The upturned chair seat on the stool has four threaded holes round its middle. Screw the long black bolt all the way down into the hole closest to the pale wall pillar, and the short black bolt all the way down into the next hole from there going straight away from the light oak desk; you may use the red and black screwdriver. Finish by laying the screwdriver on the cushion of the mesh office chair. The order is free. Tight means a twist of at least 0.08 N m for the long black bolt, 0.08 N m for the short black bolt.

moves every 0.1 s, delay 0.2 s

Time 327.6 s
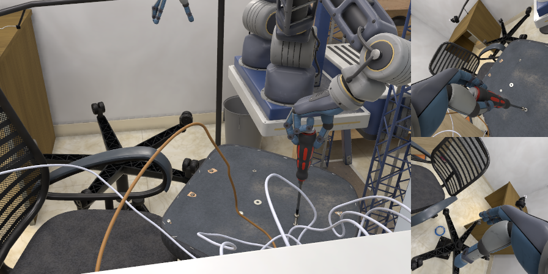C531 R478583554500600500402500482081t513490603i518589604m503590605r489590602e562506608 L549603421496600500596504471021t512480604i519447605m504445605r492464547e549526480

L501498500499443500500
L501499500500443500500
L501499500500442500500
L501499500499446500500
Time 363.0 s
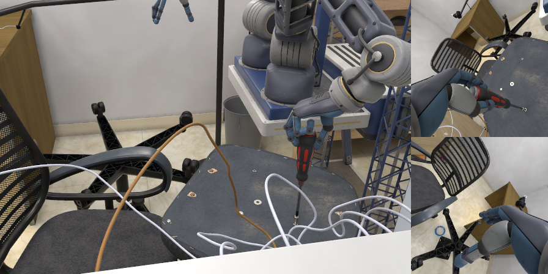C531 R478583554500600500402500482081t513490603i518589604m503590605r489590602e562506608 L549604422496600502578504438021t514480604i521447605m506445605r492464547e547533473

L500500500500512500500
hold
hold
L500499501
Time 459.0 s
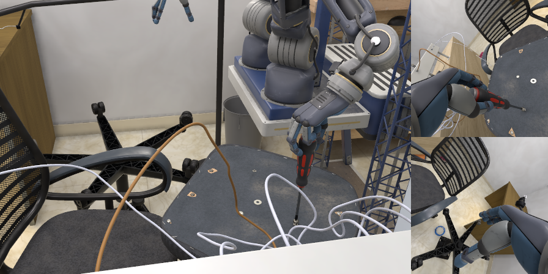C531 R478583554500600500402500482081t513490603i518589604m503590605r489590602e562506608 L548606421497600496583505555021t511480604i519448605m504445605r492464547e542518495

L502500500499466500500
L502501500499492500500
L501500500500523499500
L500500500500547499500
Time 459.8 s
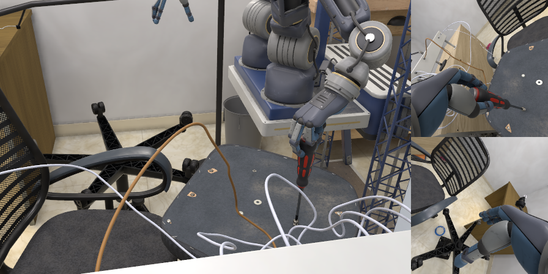C531 R478583554500600500402500482081t513490603i518589604m503590605r489590602e562506608 L548607421496600497595504531021t511480604i519448605m504445605r492464547e543521490

L502500501501558500500
L502500501501558500500
L502500501500558500500
L501500501500554500500
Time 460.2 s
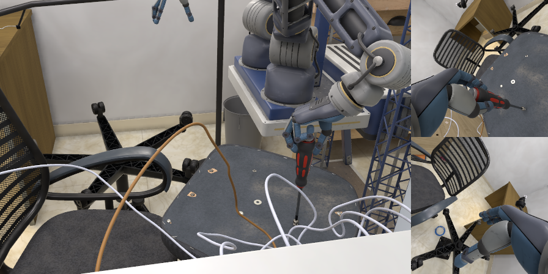C531 R478583554500600500402500482081t513490603i518589604m503590605r489590602e562506608 L549607422496600501584504446021t511480604i519448605m504445605r492463547e545533475

L501499500501533500500
L501498500500507500500t501478493
L500498501499477500500
L499498501499454501500
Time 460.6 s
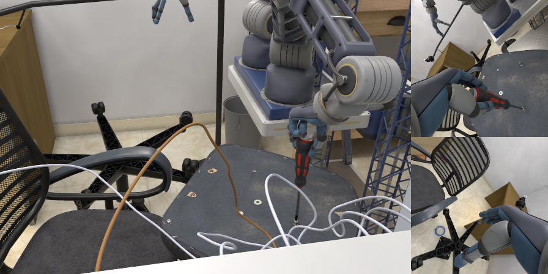C531 R478583554500600500402500482081t513490603i518589604m503590605r489590602e562506608 L549607422497600504549504413021t511480604i519448605m504445605r492463547e543538471

L500498500500444501500
L501498500500442500500
L500498500500442500500
L500498500500442501500
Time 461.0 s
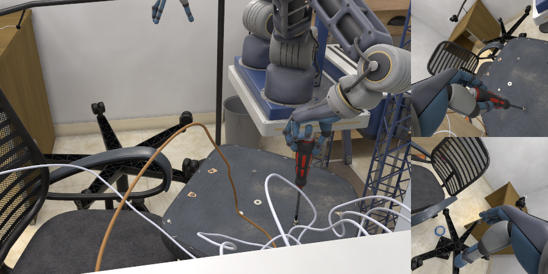C531 R478583554500600500402500482081t513490603i518589604m503590605r489590602e562506608 L549607422496600500596504471021t511480604i519448605m504445605r492463547e545529478

L500499500499442501500
L501499500499443500500
L501498500500443500500
L501499499500446500500
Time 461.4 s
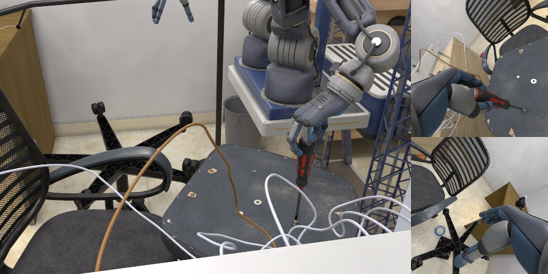C531 R478583554500600500402500482081t513490603i518589604m503590605r489590602e562506608 L548607421496600496583505555021t511480604i519448605m504445605r492463547e542518495

L502500500500466500500
L502500500500492499500
L501500500500523499500
L500500500500547499500
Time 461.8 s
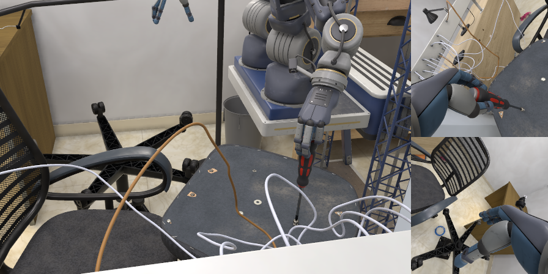C531 R478583554500600500402500482081t513490603i518589604m503590605r489590602e562506608 L549607421498600495547505588021t511480604i519448605m504445605r492463547e540514505

L501500501500557500500
L501500502500559500500
L502500502500559500500
L502500501500558501500
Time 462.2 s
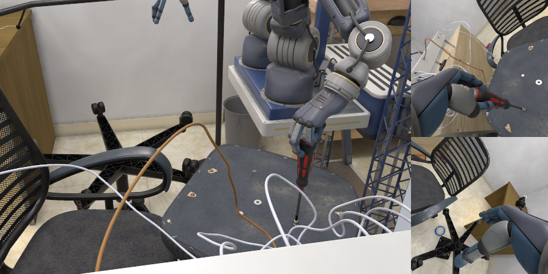C531 R478583554500600500402500482081t513490603i518589604m503590605r489590602e562506608 L548607421497600497595504531021t511480604i519448605m504445605r492463547e543521490

L502500501501558501500
L501500501501558500500
L501500501500558500500
L501500500500553500500
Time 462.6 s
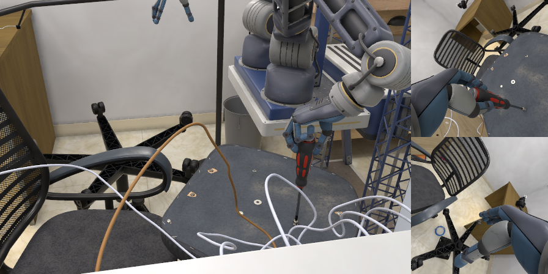C531 R478583554500600500402500482081t513490603i518589604m503590605r489590602e562506608 L549607422496600501584504446021t511480604i519448605m504445605r492463547e545533475

L501500500500533500500
L501500500500512500500
L501500501
hold
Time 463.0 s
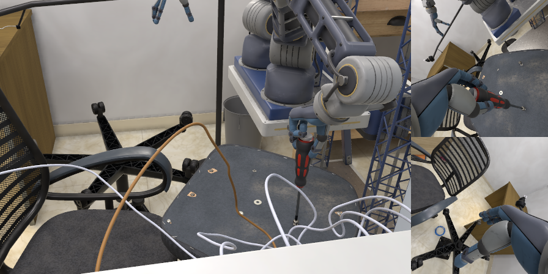C531 R478583554500600500402500482081t513490603i518589604m503590605r489590602e562506608 L549607422497600504547505412021t511480604i519448605m504445605r492463547e543538470

hold
L500499500
L500498500500496500500
L500498501500476500500
L501498501499454500500
L501498501499443501500
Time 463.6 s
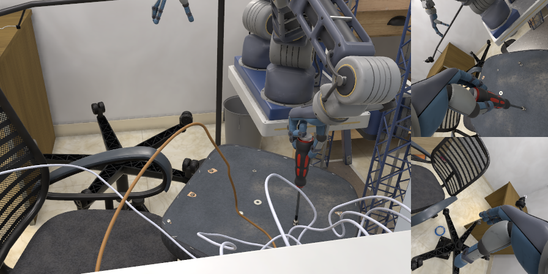C531 R478583554500600500402500482081t513490603i518589604m503590605r489590602e562506608 L549607422497600503552504415021t511480604i519448605m504445605r492463547e543537471

L500498500500442501500
L500498500500442500500
L500498500500442500500
L500498500500442501500
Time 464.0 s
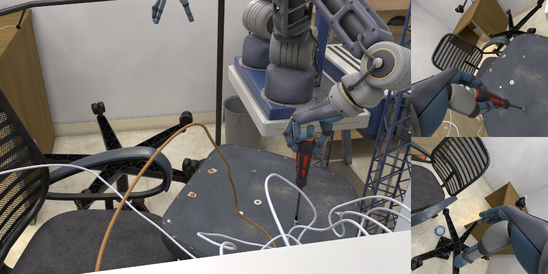C531 R478583554500600500402500482081t513490603i518589604m503590605r489590602e562506608 L549607421495600500598504482021t511480604i519448605m504445605r492463547e544527482

L500499499500443500500
L501499500500443500500
L502499500499446500500
L502499500499466499500
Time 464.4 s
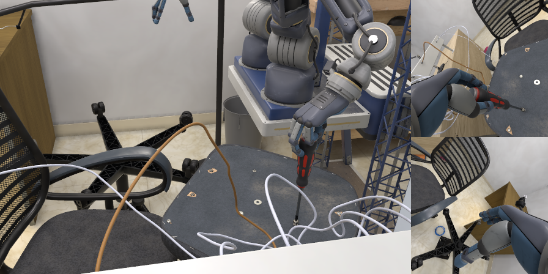C531 R478583554500600500402500482081t513490603i518589604m503590605r489590602e562506608 L548607421497600497577505564021t511480604i519448605m504445605r492463547e541516500

L501500500500492499500
L500500500500523500500
L500500500500547500500
L501500501500557500500
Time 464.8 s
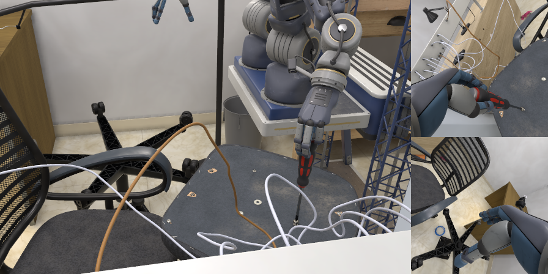C531 R478583554500600500402500482081t513490603i518589604m503590605r489590602e562506608 L549607421498600495551505586021t511480604i519448605m504445605r492464547e541515503

L502500502500559500500
L502500502500559500500
L502500501500559500500
L502500501500558500500
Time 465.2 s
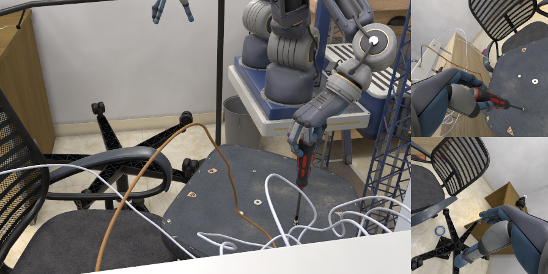C531 R478583554500600500402500482081t513490603i518589604m503590605r489590602e562506608 L549607421496600498598504520021t511480604i519448605m504445605r492464547e544524485

L502500501501557500500
L501500501501557500500
L501500500500554500500
L501499500500534501500
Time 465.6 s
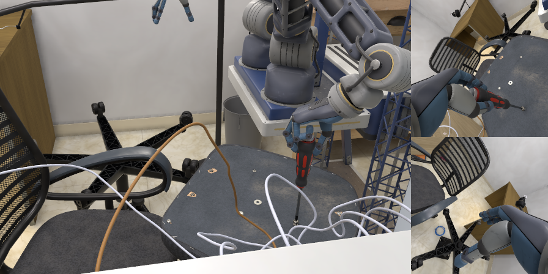C531 R478583554500600500402500482081t513490603i518589604m503590605r489590602e562506608 L549607422496600502578504438021t511480604i519448605m504445605r492464547e544535473

L500498501500508501500
L500498501500477500500
L500498500500454500500
L501498500500444500500
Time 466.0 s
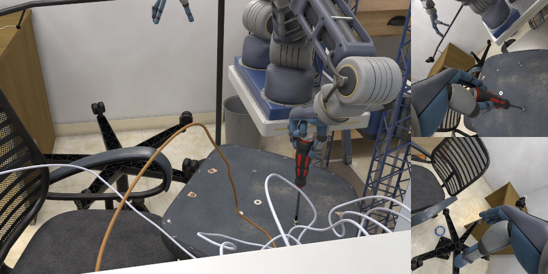C531 R478583554500600500402500482081t513490603i518589604m503590605r489590602e562506608 L549607422497600503552505415021t511480604i519448605m504445605r492464547e544537471

L500498500500442500500t502478493
L500498500499442500500
L500498500499442500500
L500498500500442500500
